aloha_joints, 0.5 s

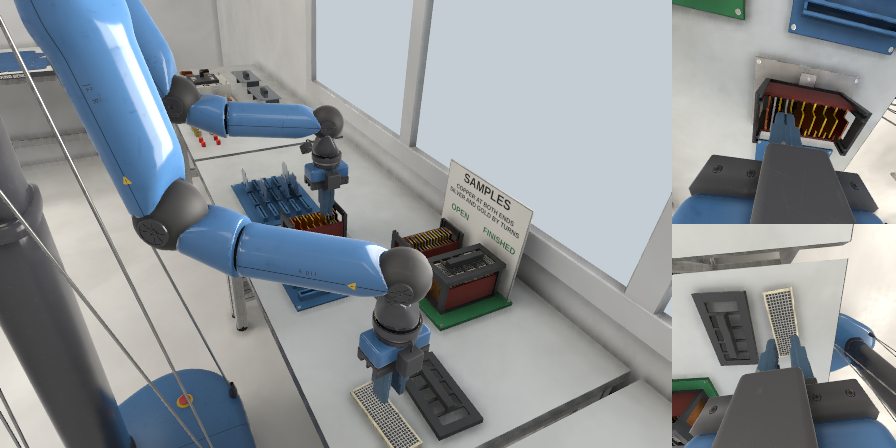R joints 36 6 82 0 -88 47, 396 -447 881, 0 0 -100, -99 -12 0, 20. L joints -20 17 70 0 -87 -70, 509 62 896, 0 0 -100, -100 -1 0, 1. Torso joints 845. Base. Camera 122 -825 1478, 36 76 -54, 91 -41 2
[-0.343, 0.294, 1.226, 0.000, -1.520, -1.219, 0.02, 0.632, 0.105, 1.433, 0.001, -1.537, 0.823, 0.22, 0.845, 0.000, 0.000, 0.000]

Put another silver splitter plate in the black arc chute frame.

[-0.343, 0.292, 1.228, 0.000, -1.520, -1.218, 0.10, 0.632, 0.105, 1.433, 0.001, -1.537, 0.824, 0.22, 0.845, 0.000, 0.000, 0.000]
